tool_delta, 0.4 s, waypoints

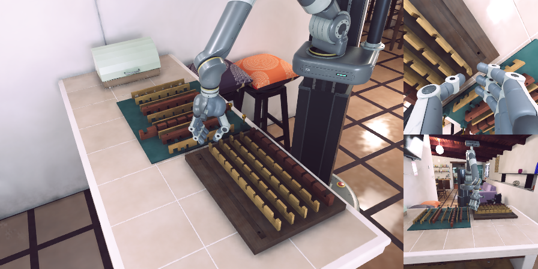R -13 697 974, -5 100 1, -96 -5 29, 23, tips 0 -25 176, 30 22 178, 0 22 178, -30 22 178. Base. Camera 794, -4 58 81, 100 6 0

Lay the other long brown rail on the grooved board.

R408585505501497550499t500500500i500500500m500500500r500500500 B500500500
